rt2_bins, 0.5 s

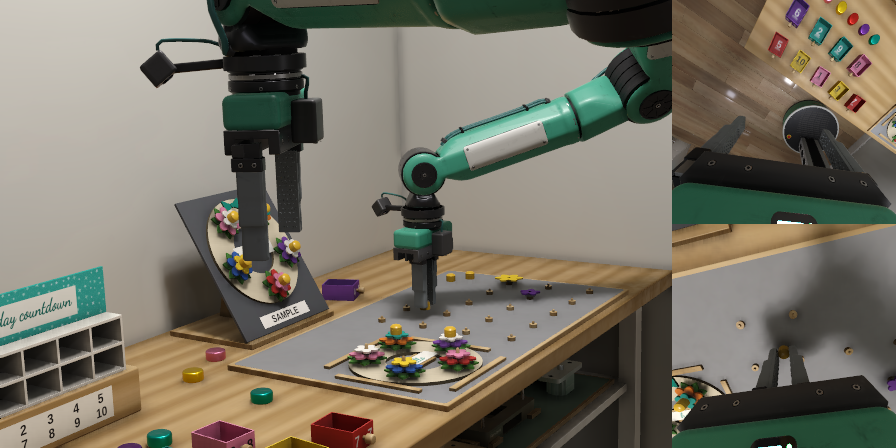R 430 -444 41, 0 -1 -100, -42 -91 1, 16. L 467 362 310, 0 0 -100, 0 -100 0, 110. Base. Camera 236 1246 483, 19 -96 -18, -98 -19 -4

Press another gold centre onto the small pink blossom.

0 113 182 153 129 129 128 255 128 128 128 128 128 128 0 128 128 128
